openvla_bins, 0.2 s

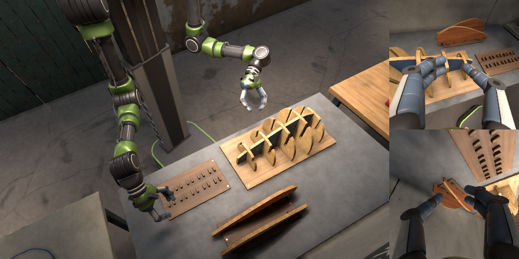R -95 280 811, 59 48 66, 8 -84 54, 39, tips 0 -29 146, 12 27 147, -12 27 147. L 269 -96 987, 16 98 -7, -99 16 2, 30, tips 0 24 145, 12 -23 147, -12 -23 147. Base. Camera 1044, -11 -55 -83

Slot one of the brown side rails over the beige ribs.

128 128 128 128 128 128 79 128 128 128 128 128 128 128 128 128 128 128 128 128 128 128 61 128 128 128 128 128 128 128 128 128 135 121 140
